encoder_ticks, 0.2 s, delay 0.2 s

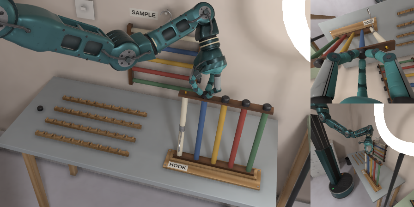R joints 7 52 56 -41 -103 -101, 618 -140 1072, 1 1 -100, 13 99 1, 17, tips 0 -17 152, 15 8 152, -14 8 152. Torso joints 806. Base. Camera -49 -744 1759, 47 61 -64, 80 -59 2
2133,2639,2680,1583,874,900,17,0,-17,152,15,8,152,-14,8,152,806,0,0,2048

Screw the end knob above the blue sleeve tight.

2134,2706,2533,1587,804,1102,2,0,-12,150,9,5,149,-9,5,150,806,0,0,2048
